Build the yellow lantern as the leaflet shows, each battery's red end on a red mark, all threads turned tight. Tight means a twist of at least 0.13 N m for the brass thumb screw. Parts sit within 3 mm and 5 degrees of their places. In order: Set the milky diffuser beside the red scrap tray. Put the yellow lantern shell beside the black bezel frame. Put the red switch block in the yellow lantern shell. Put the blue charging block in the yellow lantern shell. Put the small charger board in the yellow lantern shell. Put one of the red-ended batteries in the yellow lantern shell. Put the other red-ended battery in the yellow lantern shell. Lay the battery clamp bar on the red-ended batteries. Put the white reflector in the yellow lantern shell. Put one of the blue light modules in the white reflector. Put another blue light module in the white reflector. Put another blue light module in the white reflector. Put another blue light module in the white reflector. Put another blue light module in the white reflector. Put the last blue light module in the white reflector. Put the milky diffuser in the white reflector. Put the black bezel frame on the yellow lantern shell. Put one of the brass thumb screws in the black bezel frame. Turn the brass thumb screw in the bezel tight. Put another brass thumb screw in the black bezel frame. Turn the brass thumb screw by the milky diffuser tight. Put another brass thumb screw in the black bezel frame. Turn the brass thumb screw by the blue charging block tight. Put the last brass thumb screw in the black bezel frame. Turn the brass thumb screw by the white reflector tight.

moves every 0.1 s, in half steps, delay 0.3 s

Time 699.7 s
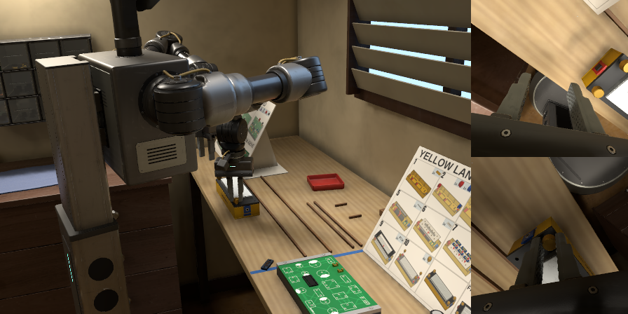C519 R492647581500600500401500513017e541553555 L467637653500600500565500424047e435542697

hold
R500500500500494500500
R499498498500458500500
R499498498500412500500e499484503
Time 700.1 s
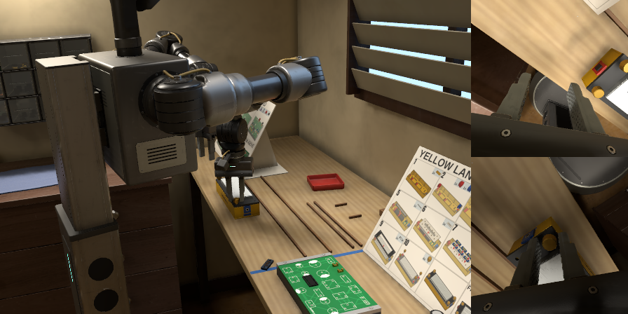C519 R492647581500600500401500513024e541553555 L467637653500600500565500424047e435542697

R500500500500378500500
R500500500500368500500
R500500500500366500500
R500498500500366500500e492484506
